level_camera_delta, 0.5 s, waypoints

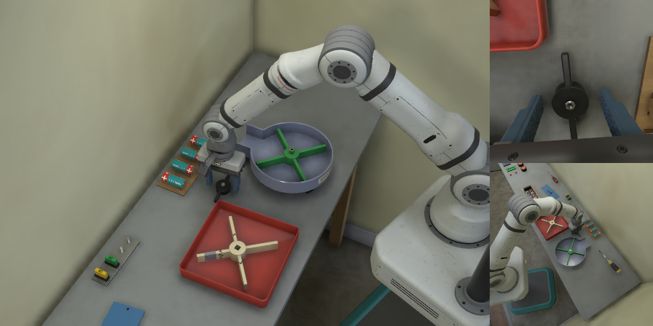R -60 1248 1024, 0 100 0, -93 0 37, 64. Base. Camera 1268, 0 75 66, 100 0 0

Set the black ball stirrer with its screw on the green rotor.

R500505499500500500470 B500500500
